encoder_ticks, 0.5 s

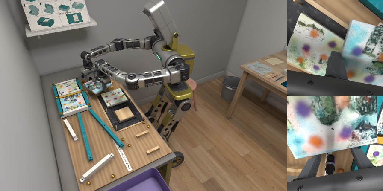R joints 83 27 -80 58 -99 92 -89, 583 -214 108, 1 -1 -100, 87 49 0, 66. L joints 83 -5 -82 57 -101 94 91, 499 -62 107, -1 1 -100, 50 -87 -1, 0. Torso joints 404. Base. Camera 551 1068 944, -23 -74 -63, -95 30 -1
2993,2355,1133,2706,917,3096,1032,66,2989,1995,1116,2698,903,3114,3081,0,404,0,0,2048

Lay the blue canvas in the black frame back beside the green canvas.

2993,2353,1135,2710,922,3097,1033,66,2990,1994,1118,2696,903,3110,3081,0,404,0,0,2059
